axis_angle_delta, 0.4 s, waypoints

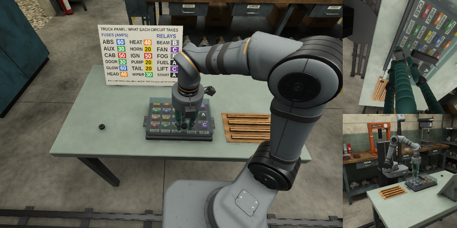R 368 129 96, 0 -1 -100, 41 91 -1, 37. Base. Head 2 54. Camera 13 171 646, 59 2 -81, 3 -100 0

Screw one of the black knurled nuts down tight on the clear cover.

position: 0.0 0.0 -0.9; rotation: 0.61 0.19 0.77 0.3; gripper: 2.1
head: -0.1 0.0
